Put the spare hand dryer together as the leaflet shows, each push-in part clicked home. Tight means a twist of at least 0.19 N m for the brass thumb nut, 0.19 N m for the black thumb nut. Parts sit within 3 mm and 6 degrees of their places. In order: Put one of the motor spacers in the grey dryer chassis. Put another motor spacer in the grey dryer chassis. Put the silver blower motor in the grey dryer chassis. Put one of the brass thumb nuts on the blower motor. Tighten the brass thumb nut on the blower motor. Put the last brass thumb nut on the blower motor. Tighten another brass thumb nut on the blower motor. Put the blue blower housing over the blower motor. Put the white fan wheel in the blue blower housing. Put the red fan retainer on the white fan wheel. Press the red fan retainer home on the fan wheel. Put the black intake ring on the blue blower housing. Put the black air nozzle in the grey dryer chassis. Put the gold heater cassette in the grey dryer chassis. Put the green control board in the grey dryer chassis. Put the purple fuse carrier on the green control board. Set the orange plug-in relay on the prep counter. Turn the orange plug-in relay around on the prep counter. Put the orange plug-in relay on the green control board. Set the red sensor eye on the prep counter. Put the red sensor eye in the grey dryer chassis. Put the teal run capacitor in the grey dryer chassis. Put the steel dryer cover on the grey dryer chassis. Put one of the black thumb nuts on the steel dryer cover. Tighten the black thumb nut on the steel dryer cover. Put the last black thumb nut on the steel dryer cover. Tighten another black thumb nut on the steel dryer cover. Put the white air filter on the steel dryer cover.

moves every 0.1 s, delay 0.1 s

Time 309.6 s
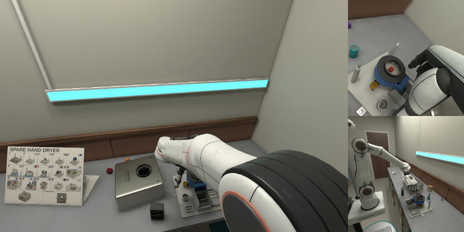C528 R521655374500600501590499544100t521484675i521649676m509562606r486557594l470556585e528540271

R488501478498517500500
R488502478499517500500
R487502478499518501500
R487501478499518501500
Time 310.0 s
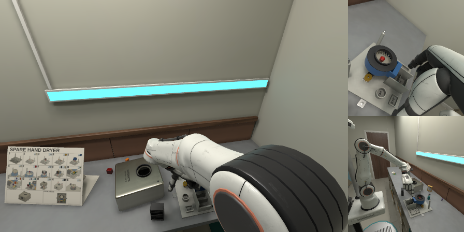C528 R515656364501600501598499518100t521484675i521649676m509562606r486557594l470556585e526540274

R488502479499517500500
R491506482499514500500
R494509488499510501500
R497507493499505501500
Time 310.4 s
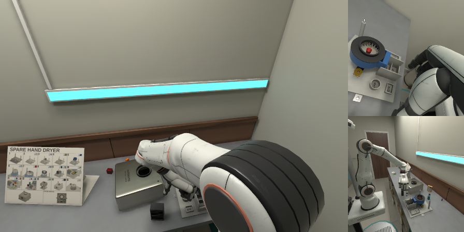C528 R510658356500600501600500494100t521484675i521649676m509562606r486557594l470556585e523541277

hold
hold
hold
hold
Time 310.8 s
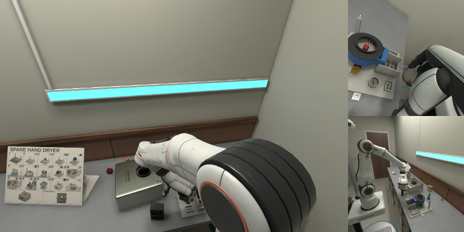C528 R510659355500600500600500492100t521484675i521649676m509562606r486557594l470556585e523541277

hold
B500504500
B501516500
B503531501
R497500499 B504544501
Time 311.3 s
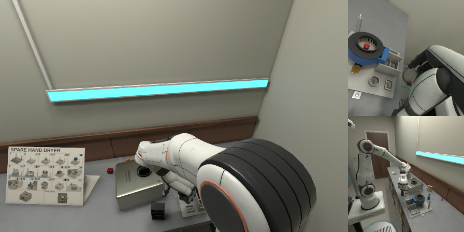C528 R509659355499600500600501493100t521484675i521649676m509562606r486557594l470556585e519541277

B504551501
B504550501
B503543501
B502531501
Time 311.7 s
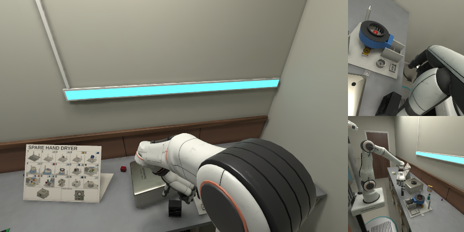C528 R510659355500600500600500492100t521484675i521649676m509562606r486557594l470556585e523541278

B501514500
hold
hold
hold
